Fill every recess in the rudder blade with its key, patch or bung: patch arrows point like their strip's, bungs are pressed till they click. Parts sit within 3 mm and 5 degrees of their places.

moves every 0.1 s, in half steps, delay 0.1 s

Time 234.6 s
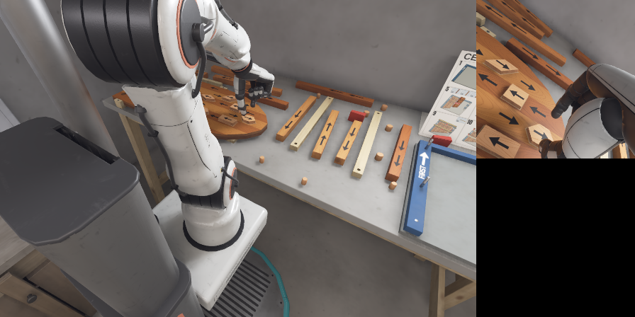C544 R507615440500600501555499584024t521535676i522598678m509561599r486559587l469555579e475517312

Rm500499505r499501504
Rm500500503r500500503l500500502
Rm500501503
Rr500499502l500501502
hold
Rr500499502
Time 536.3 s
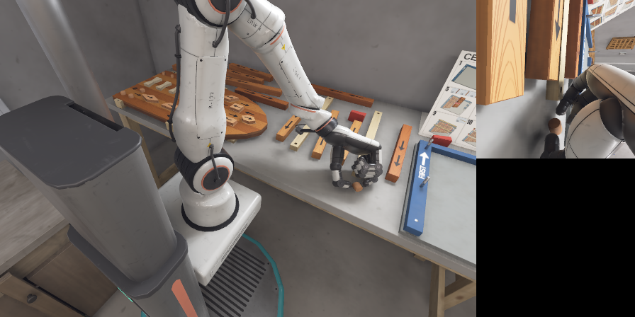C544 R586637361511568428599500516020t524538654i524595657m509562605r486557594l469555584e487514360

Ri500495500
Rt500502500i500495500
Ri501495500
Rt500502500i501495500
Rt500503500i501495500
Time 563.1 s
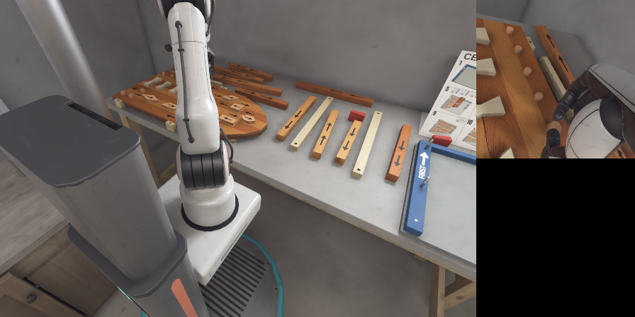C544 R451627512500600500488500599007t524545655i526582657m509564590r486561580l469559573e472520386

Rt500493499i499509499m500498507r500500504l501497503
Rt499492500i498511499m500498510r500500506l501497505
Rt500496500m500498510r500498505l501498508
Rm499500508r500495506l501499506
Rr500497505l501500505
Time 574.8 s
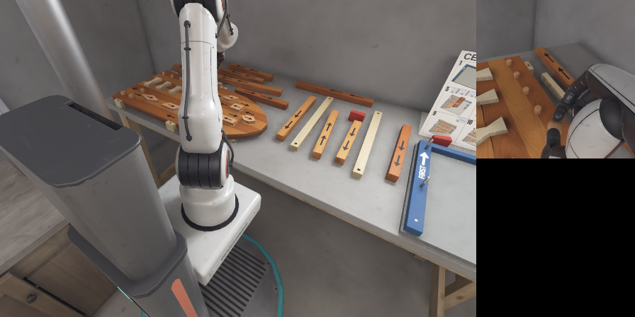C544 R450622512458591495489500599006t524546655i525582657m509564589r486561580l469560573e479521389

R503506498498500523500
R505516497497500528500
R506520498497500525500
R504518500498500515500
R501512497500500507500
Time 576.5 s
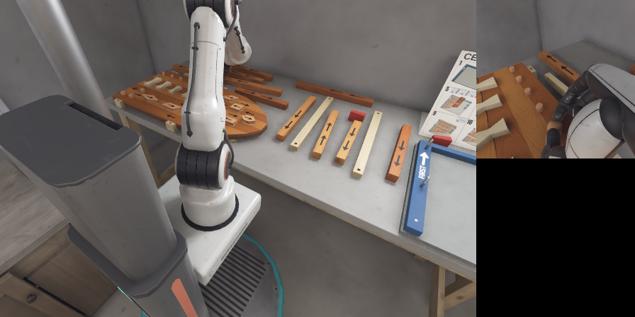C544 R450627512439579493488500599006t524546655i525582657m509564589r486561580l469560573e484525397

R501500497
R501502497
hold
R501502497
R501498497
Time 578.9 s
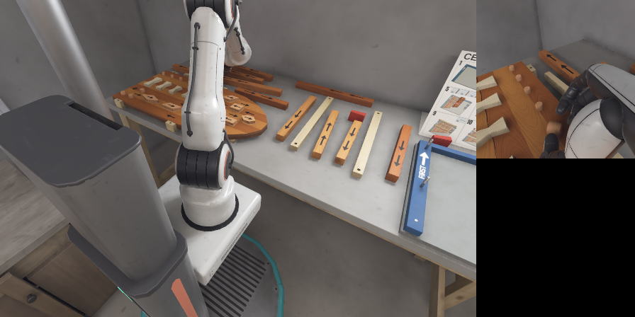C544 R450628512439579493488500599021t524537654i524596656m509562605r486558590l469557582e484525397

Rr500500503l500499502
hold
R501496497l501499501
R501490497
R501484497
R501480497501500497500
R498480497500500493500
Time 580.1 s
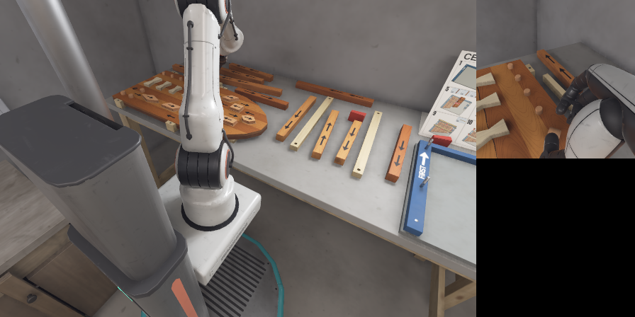C544 R450622512455589495489500599021t524537654i524596656m509562605r486558594l470555585e480521390

R493486497505500463500
R493492497502500463500
R495494496505498463500
R495498496505498463500
R495500496505500463500
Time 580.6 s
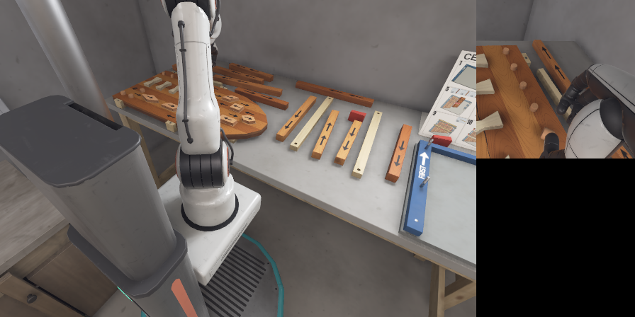C544 R451620512486599498489500599020t524538654i524596656m509562605r486558594l470555585e475519384

R493498497505500463500
R495498496503500465500
R496500498504500462500
R496502498504500462500
R495502496505500463500
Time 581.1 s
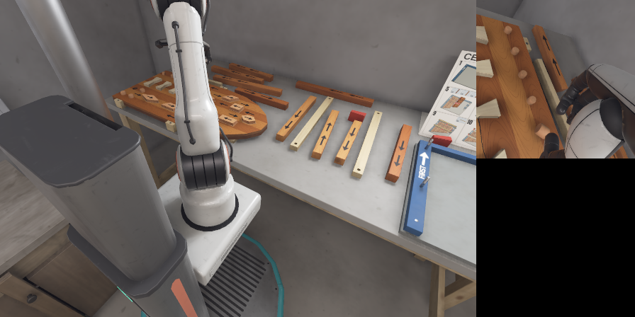C544 R451620512519598502489500599020t524538654i524596656m509562605r486558594l470555585e470519383

R497502495505500463500
R498504497504500462500
R496502498502500463500
R496504498502500463500
R498504497505500463500
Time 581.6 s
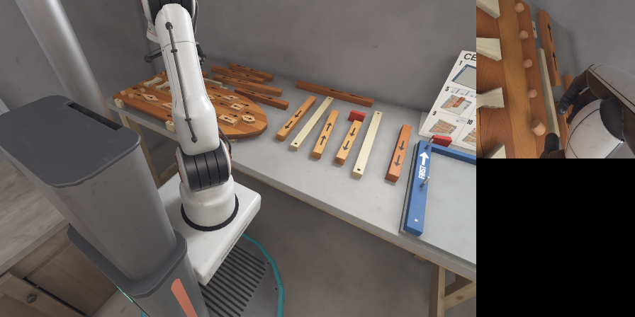C544 R451620512550586506489500599020t524538654i524596656m509562605r486558594l470555585e463521387

R500504496505500466500
R500502496503500472500
R501502497501500480500
R501500497
R501500497500500496500
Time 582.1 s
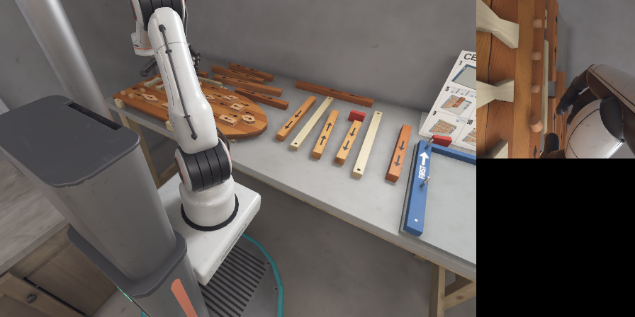C544 R452619512571570509488499599020t524538654i524596656m509562605r486558594l470555585e457524391

hold
hold
hold
hold
R501504497
R501508497
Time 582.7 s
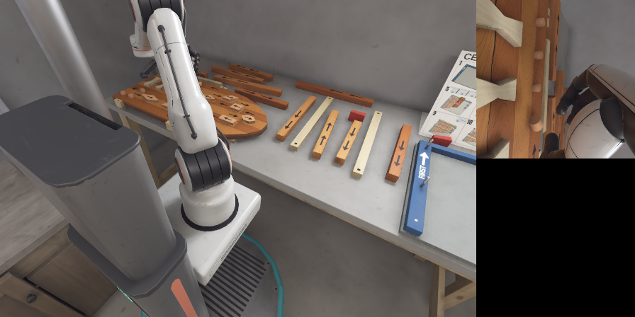C544 R452620512573568509488500599020t524538654i524596656m509562605r486558594l470555585e456525392

R500510496
R500510496
R501510497
R501510497
R501510497
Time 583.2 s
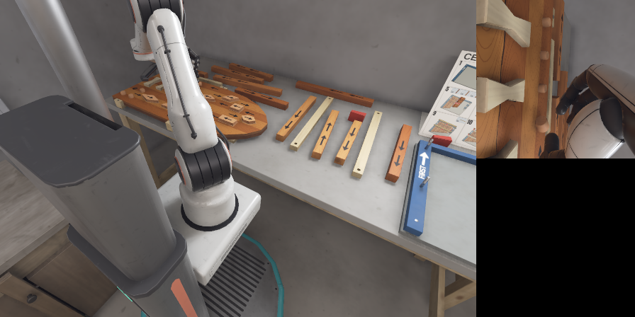C544 R452623512573568509488500599020t524538654i524596656m509562605r486558594l470555585e456525393

R502510499
R502510499
R501510497
R501508497
R502506499
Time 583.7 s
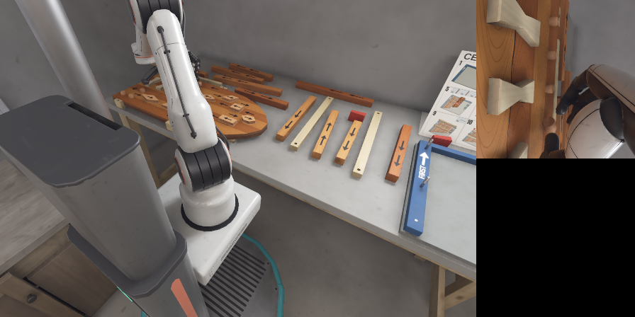C544 R452626512573568508488500599020t524538654i524596656m509562605r486558594l470555585e455526394

R502506499
R501506497
R501504497
R502502499
R502502499
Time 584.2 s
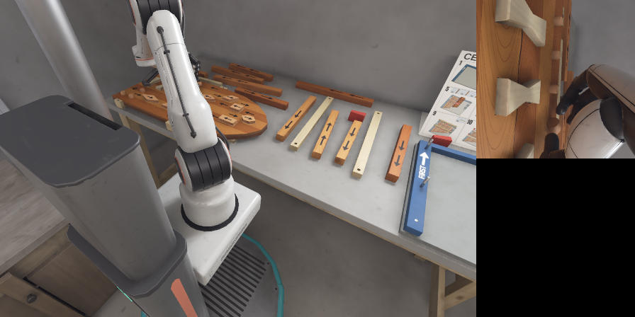C544 R452628512573568509488500599020t524538654i524596656m509562605r486558594l470555585e454527395

hold
R501500497
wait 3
Rt500505500i500495500
hold
Ri500495500
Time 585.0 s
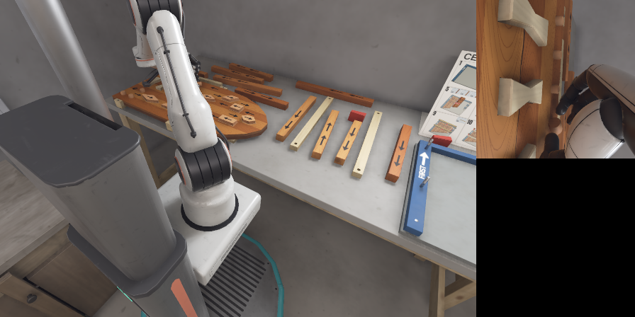C544 R452628512573568509488500599019t524539655i524595656m509562605r486558594l470555585e454527395

Ri501495500
Rt500501500i501495500
Rt500502500i501495500
Rt500503500i500495500
Rt500503500i500495500
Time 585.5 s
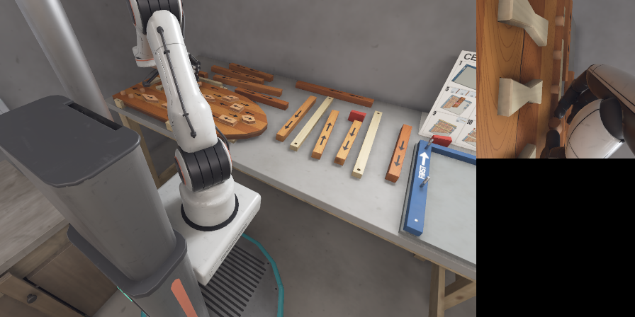C544 R452628512573568509488500599010t524543655i525587657m509562605r486558594l470555585e454527395

Rt500504500i500495500
Rt500501499i500499499l500500499
Rt501503498i501497498m500500497r500500497l500501497
Rt501505497i501495496m500499495r500500496l501500496
Ri501495497r500500496l501501496
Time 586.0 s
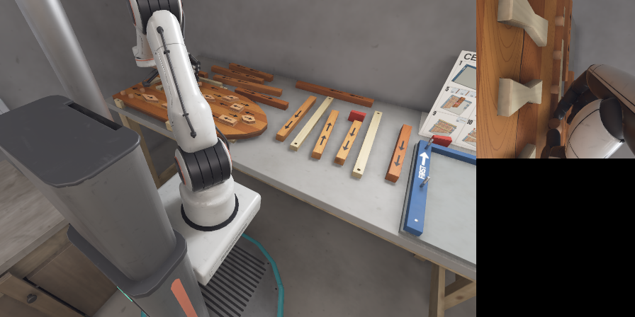C544 R452628512573568509488500599007t524545654i525584657m509562605r486558593l470556584e454527395

Rt500506498i501494498m500500495r500500496l501501496
Ri501494498m500500495r500500496l501501496
Rm500500496r500501496
Rm500500496r500501496l500501497
Rm500500496r500501496l500501497
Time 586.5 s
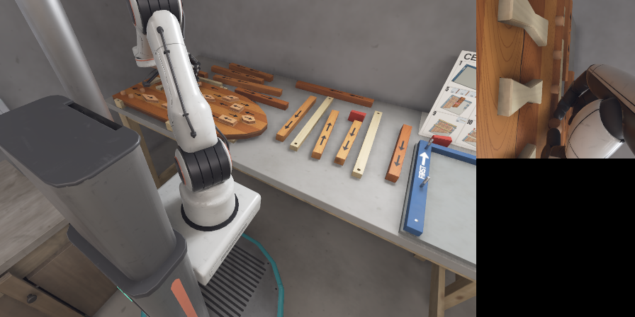C544 R452628512573568509488500599005t524546654i526583656m509561596r486558586l470557577e454527395

R500496500m500500496r499501496l500501497
R500490500m500501496r499501497l500501497
R501482497
R501476497501500502500m500502498r500502498l500501499
R502474499500500504500
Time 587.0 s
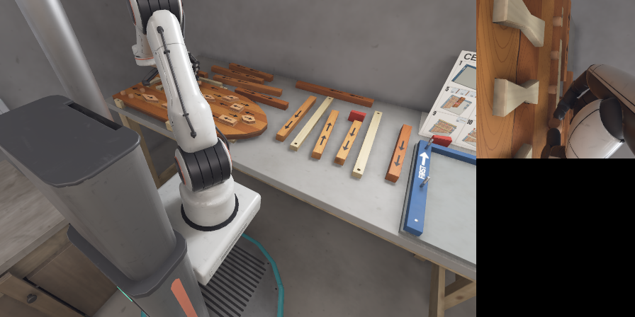C544 R452627512573568509488500599006t524546654i526583656m509562590r486559581l469559573e455527394

R503478498498500511500
R503484498496500524500
R506490498497500528500
R504492500497500525500
R504494500498500523500
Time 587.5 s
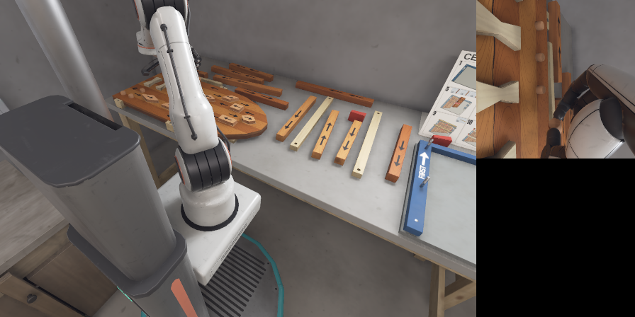C544 R452623512562578507488500599007t524546654i526583656m509564589r486560580l469560572e459523390

R504496500499500520500
R504496500499500520500
R503496498499500520500
R503496498497500521500
R503496498497500521500
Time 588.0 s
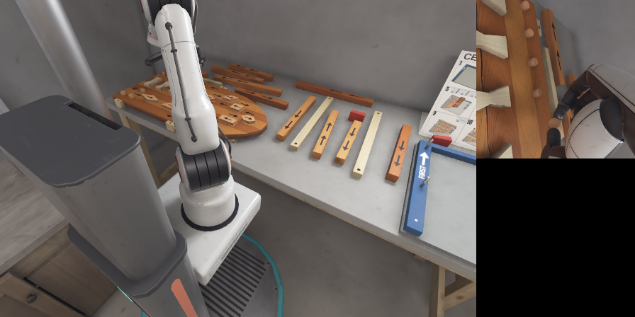C544 R451623512546589506488500599007t524546654i526583656m509564589r486560580l469560572e464521387

R504496500499500520500
R504498500499500520500
R506498498497500521500
R503496498497500521500
R504494500499500520500
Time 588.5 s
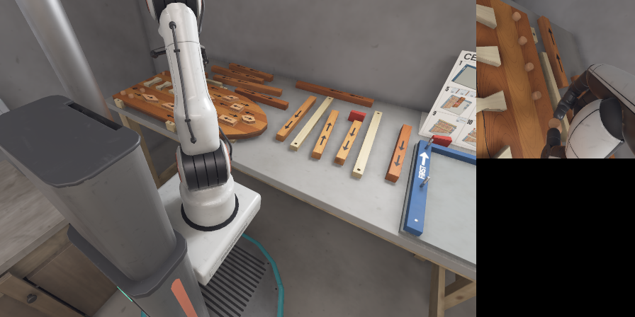C544 R451623512529596503488500599007t524546654i526583656m509564589r486560580l469560572e468520385

R504496500499500520500
R506498498497500521500
R505498497497500521500
R503496498499500520500
R504498500499502520500
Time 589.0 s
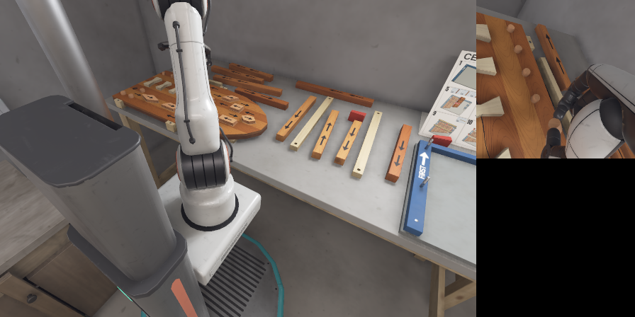C544 R451623512510599501488500599007t524546654i526583656m509564589r486560580l469560572e471519384

R504498500497502521500
R506498498497500521500
R505498497499500520500
R503498498499500520500
R503498498497500521500
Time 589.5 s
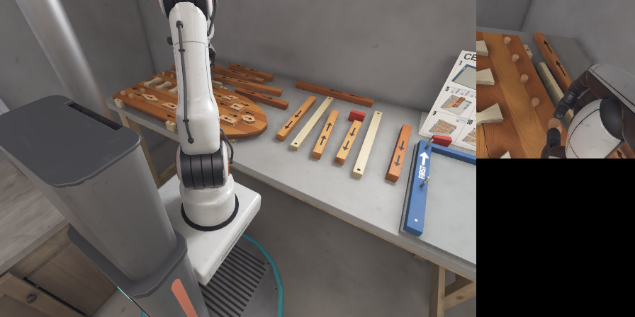C544 R451623512492600499488500599007t524546654i526583656m509564589r486560580l469560572e474519385

R504498500497500521500
R504498500499500520500
R503498498499500520500
R505498497497500521500
R505498497498500523500
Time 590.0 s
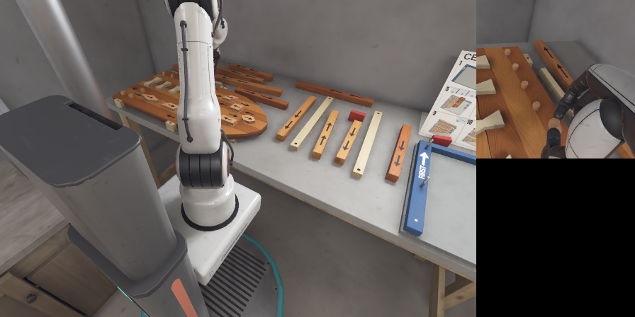C544 R450622512474596497488500599007t524546654i526583656m509564589r486560580l469560572e477520387

R504500500498500523500
R504502500499500520500
R503500498499500520500
R503498498497502521500
R503506498496502524500
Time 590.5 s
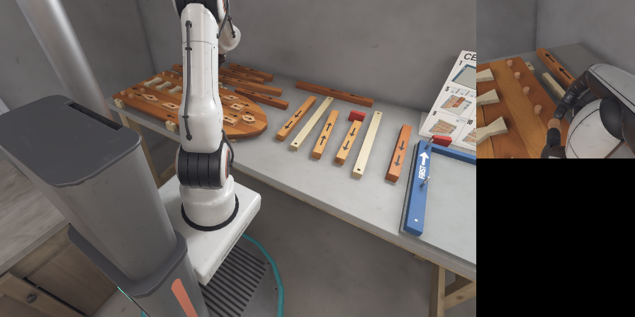C544 R450622512456589495488500599007t524546654i526583656m509564589r486560580l469560572e480521390

R506514498496500527500
R506518498497500525500
R504518500497500518500
R501516497499500510500
R501508497
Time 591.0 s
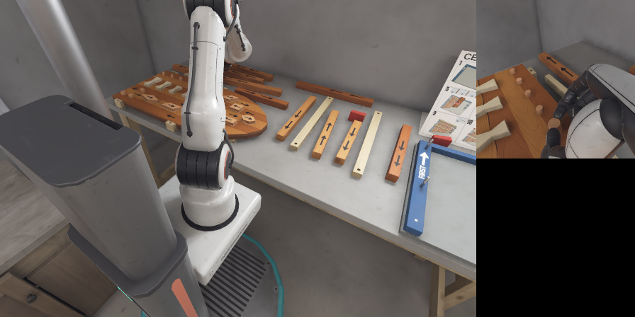C544 R450626512438578492488500599007t524546654i526583656m509564589r486560580l469560572e484525397

R502504496
R501500497
hold
hold
hold
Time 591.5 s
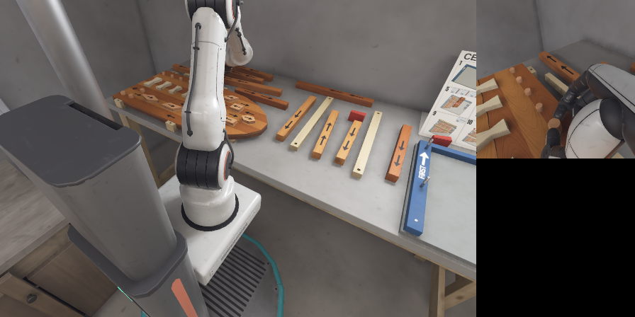C544 R450627512437577493488500599007t524546654i526583656m509564589r486560580l469560572e484526398

hold
R501500497
R501502497
R501504497
R501502497
R501502497
hold
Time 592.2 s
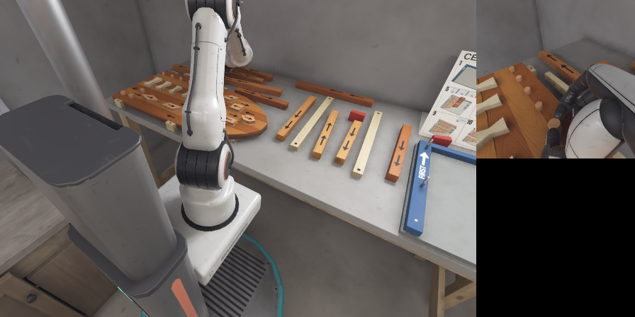C544 R450628512437577493488500599007t524546654i526583656m509564589r486560580l469560572e484526398

R501502497
R501502497
R501498497
hold
hold
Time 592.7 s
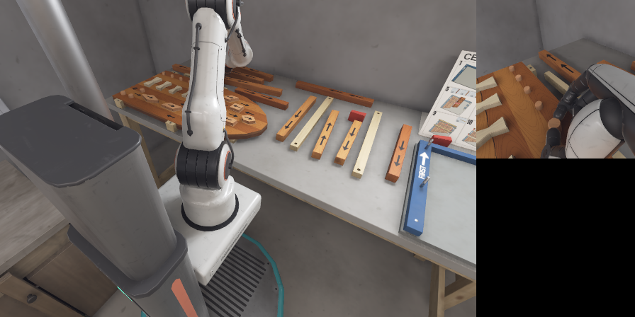C544 R450629512437577493488500599007t524546654i526583656m509564589r486560580l469560572e485526398

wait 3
Rt501506498r499501499
Rt500503499i500498499r500501500
Rt500499500i500501500r500499500
Rr500499500
Rt500498500i500501500
Rt500498500i500502500
Rt500496500i500504500
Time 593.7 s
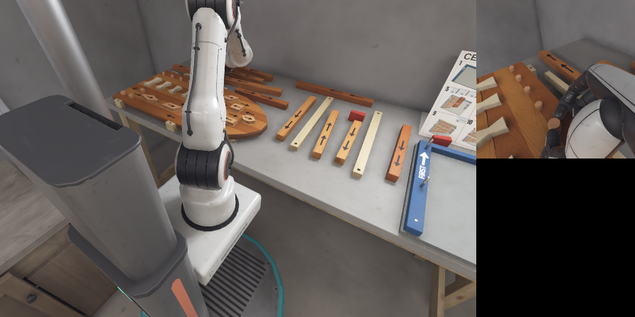C544 R450629512437577493488500599009t524544654i525585656m509564589r486560580l469560572e484526398

Rt499491501i498511500m500499507r500499506l501497504
Rt499493500i498510500m500497510r500499505l500498504
Ri499507500m500498511r500498510l501498507
Rm500500508
Rm500501506r500499506l500500503
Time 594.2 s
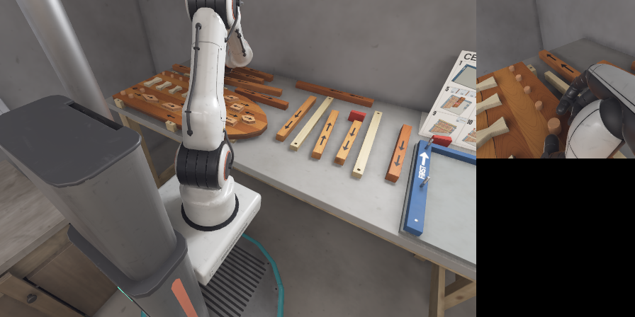C544 R450629512437577493488500599022t523536654i524597656m509561601r486558588l469557579e484526398

Rr500500503l500500502
Rr500500503l500500502
Rl500500502
Rl501500502
hold
Rl501499501
Rl500499501
R501492497
R501486497
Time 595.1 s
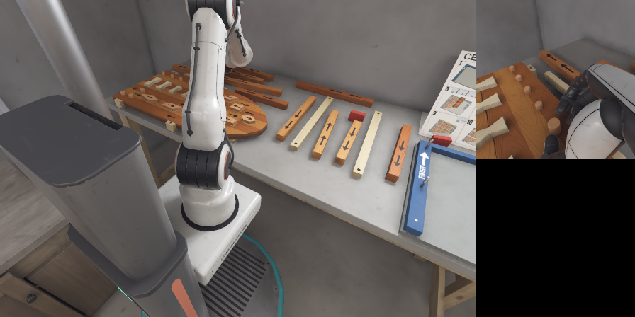C544 R450629512437577493488500599023t523535654i524597656m509562605r486557594l470556584e484526398

R501478497501500497500
R501472497501500494500
R498470497501500487500
R498472497502500477500
R496474498504500469500
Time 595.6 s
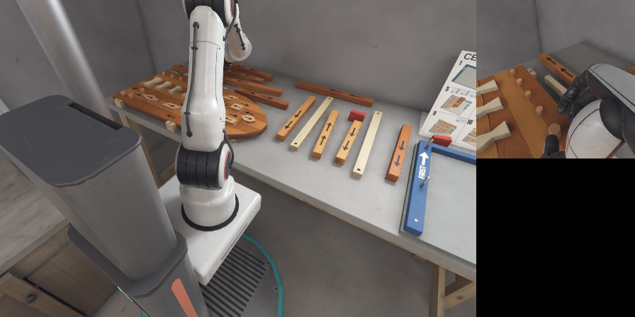C544 R450624512441580493488500599023t523535654i524597656m509562605r486557594l469555584e483524395

R495476496505498466500
R495482496505498463500
R496488498505500463500
R496490498505500463500
R496494498505500463500
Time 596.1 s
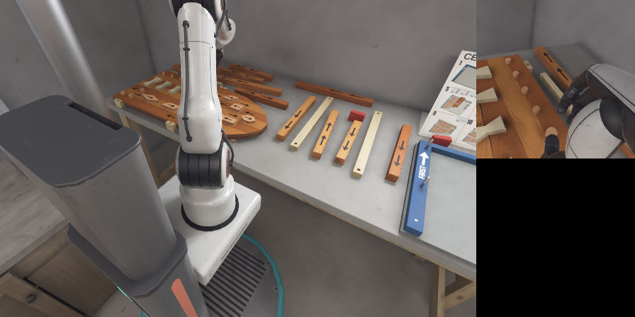C544 R451620512468595496488500599023t523535654i524597656m509562605r486557594l469555584e478520387

R494496499505500463500
R495498496505498466500
R496498498504498476500
R499498498503500486500
hold
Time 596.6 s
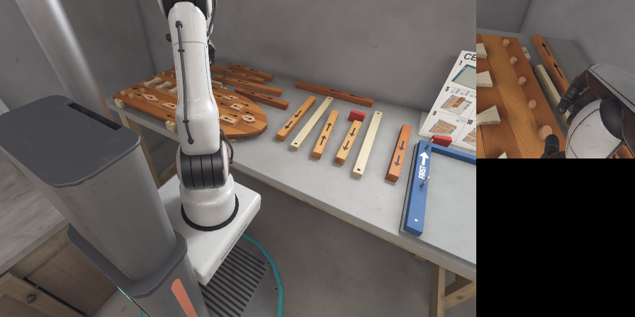C544 R451619512497600500488500599023t523535654i524597656m509562605r486557594l469555584e473519384

hold
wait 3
R502500496
hold
R501498497
hold
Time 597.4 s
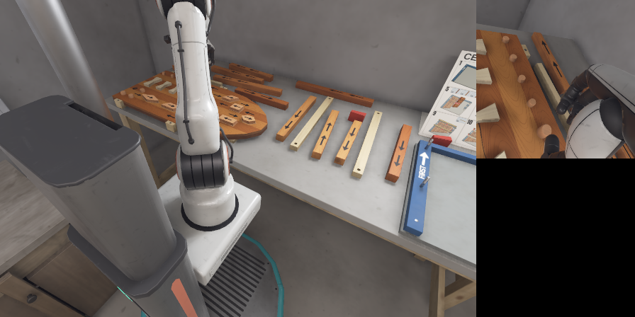C544 R452620512499600500488500599023t523535654i524597656m509562605r486557594l469555584e473519383

hold
R501498497499498498500i500501500
hold
R499498498500494500500
R500498500501490502500
R502500499502490499500
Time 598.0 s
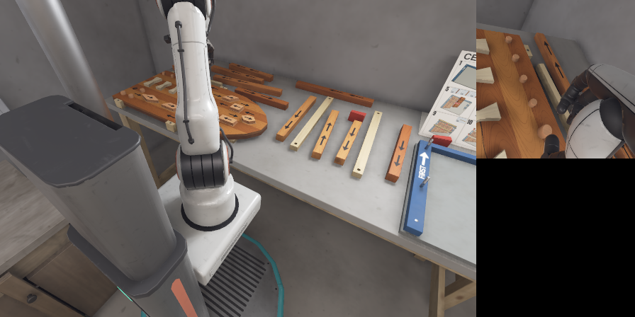C544 R451620512500600500485500599023t523535654i524598656m509562605r486557594l469555584e473519384

R501504497500492500500
R499504498500494500500
R501502497
R501500497
hold
